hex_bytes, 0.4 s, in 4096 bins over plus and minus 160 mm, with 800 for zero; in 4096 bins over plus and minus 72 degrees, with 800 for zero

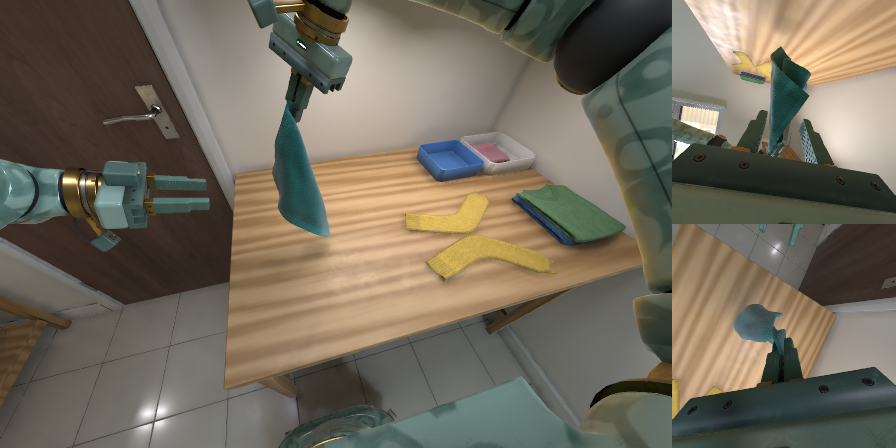R -75 168 405, -40 91 9, -74 -38 55, 3. L -240 263 301, 83 37 41, -44 -1 90, 46. Base. Head -14 49. Camera 508, 0 75 66, 100 0 0

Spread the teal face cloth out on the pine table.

80681A7BC8017FC498FFF73490395F95683B88994B800800800800800
